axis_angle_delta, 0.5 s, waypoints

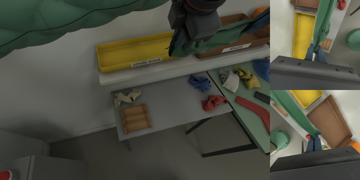R 680 -178 527, 38 6 -92, 85 -41 33, 2. L 680 41 527, 36 -7 -93, -93 -3 -36, 13. Base. Camera 417 211 748, 52 -9 -85, -21 -98 -3

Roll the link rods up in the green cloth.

right position: 3.7 4.6 0.4; rotation: 0.90 0.36 0.25 0.2; gripper: 0.1
left position: 3.6 4.6 0.4; rotation: 0.47 0.88 0.00 0.3; gripper: 0.7
base: 0.1 0.0 0.0
